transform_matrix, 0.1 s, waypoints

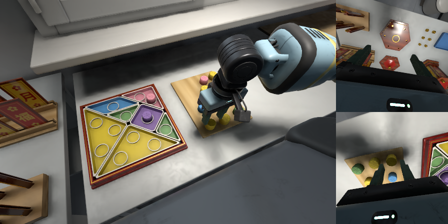R 393 -255 62, 0 0 -100, -1 100 0, 43. L 405 561 308, 0 0 -100, 0 100 0, 110. Base. Head -23 55. Camera 212 -28 455, 53 -22 -82, -39 -92 0
right matrix: -1.000 -0.014 0.001 0.393 -0.014 1.000 -0.002 -0.255 -0.001 -0.002 -1.000 0.062; gripper: 0.043
left matrix: -1.000 0.000 0.000 0.405 0.000 1.000 -0.001 0.561 0.000 -0.001 -1.000 0.308; gripper: 0.110
base: 0.000 0.000 0.000
head: -0.400 0.958

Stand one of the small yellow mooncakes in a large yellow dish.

right matrix: -1.000 -0.014 -0.012 0.393 -0.014 1.000 -0.002 -0.255 0.012 -0.002 -1.000 0.052
left matrix: -1.000 0.000 0.000 0.405 0.000 1.000 0.000 0.560 0.000 0.000 -1.000 0.307
base: 0.000 0.001 0.000
head: -0.383 0.958
